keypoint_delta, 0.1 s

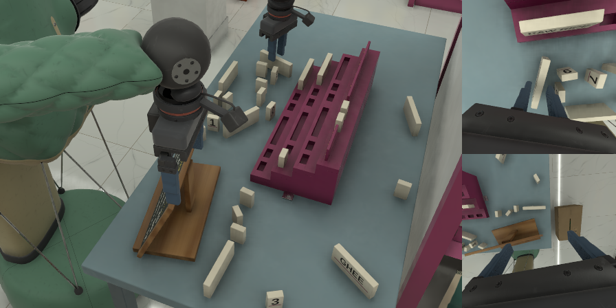R -68 571 544, 0 100 0, -24 0 -97, 110. L 133 822 1236, 0 100 0, -67 0 -74, 30. Base. Camera 877, 0 70 71, 100 0 0

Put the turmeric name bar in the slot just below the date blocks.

R500500500500500500500500500 L500518500500499500500499500 B500500500
